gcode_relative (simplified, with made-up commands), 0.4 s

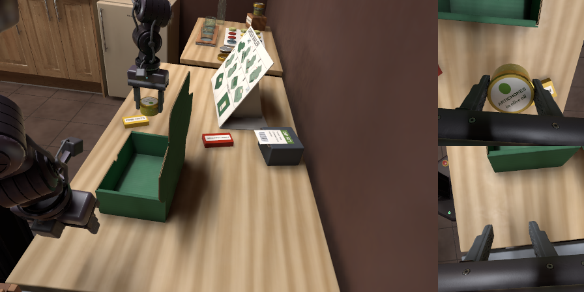R 412 -260 133, -1 36 -93, 100 2 0, 51. L 404 205 127, 0 0 -100, -100 -1 0, 59. Base. Camera 664 -585 608, -3 80 -60, 99 11 11

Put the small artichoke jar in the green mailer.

T1 G91 G1 X0.2 Y-0.8 Z-0.3
T2 G91 G1 X-6.1 Y-110.9 Z-0.4 A0.0 B0.0 C0.0 S57.8
